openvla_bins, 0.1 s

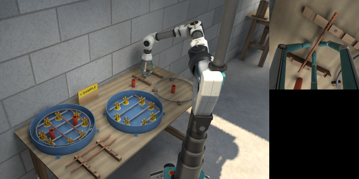R 90 -119 2015, -4 82 57, 74 41 -53, 28, tips 0 -20 199, 17 10 199, -18 10 199. Base. Camera 1073, 4 -82 -57

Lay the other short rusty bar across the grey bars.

128 128 128 128 128 128 37 128 130 128 127 127 128 130 127 128 128 128 128
